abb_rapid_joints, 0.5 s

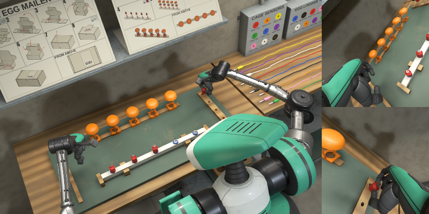R joints 104 51 -75 89 65 -71 39, 686 -241 68, 1 1 -100, 100 0 1, 8, tips 18 30 106, 18 62 108, 7 44 67, -10 40 60, -21 40 54. L joints 153 83 -110 99 104 -76 -8, 534 389 181, 0 1 -100, -90 44 0, 17, tips 17 -25 106, 17 -70 108, 6 -44 74, -10 -40 66, -21 -39 59. Torso joints 111. Base. Camera -423 447 1306, 65 -27 -71, -46 -88 -9
T_ROB_R: MoveAbsJ [104.0,50.9,-75.4,88.7,64.7,-71.0,39.1], vmax, fine, tool0;
T_ROB_R: g_MoveTo 7.6;
T_ROB_R: Set_thumb [18.0,30.4,106.4];
T_ROB_R: Set_index [18.3,62.2,108.2];
T_ROB_R: Set_middle [6.6,43.8,66.9];
T_ROB_R: Set_ring [-9.5,40.1,59.8];
T_ROB_R: Set_little [-20.8,39.6,54.2];
T_ROB_L: MoveAbsJ [152.7,83.1,-110.0,99.3,104.5,-76.4,-8.5], vmax, fine, tool0;
T_ROB_L: g_MoveTo 16.9;
T_ROB_L: Set_thumb [16.7,-24.8,106.3];
T_ROB_L: Set_index [16.9,-69.7,107.7];
T_ROB_L: Set_middle [6.3,-43.7,73.8];
T_ROB_L: Set_ring [-9.8,-40.3,65.9];
T_ROB_L: Set_little [-21.5,-39.3,59.3];
Set_torso [110.7];
Set_base [0.0,0.0,0.0];

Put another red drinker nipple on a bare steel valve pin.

T_ROB_R: MoveAbsJ [106.8,48.4,-76.4,107.9,61.5,-82.0,58.8], vmax, fine, tool0;
T_ROB_R: g_MoveTo 0.0;
T_ROB_R: Set_thumb [17.9,38.4,102.3];
T_ROB_R: Set_index [19.8,52.8,103.9];
T_ROB_R: Set_middle [6.6,44.3,63.0];
T_ROB_R: Set_ring [-10.0,41.5,56.6];
T_ROB_R: Set_little [-20.8,40.1,52.2];
T_ROB_L: MoveAbsJ [152.8,83.1,-110.0,99.3,104.5,-76.5,-8.4], vmax, fine, tool0;
T_ROB_L: Set_thumb [17.0,-24.7,106.3];
T_ROB_L: Set_index [17.0,-70.0,107.6];
T_ROB_L: Set_middle [6.4,-43.7,73.9];
T_ROB_L: Set_ring [-9.8,-40.6,65.2];
T_ROB_L: Set_little [-21.0,-39.1,59.3];
Set_base [-0.1,0.1,0.0];
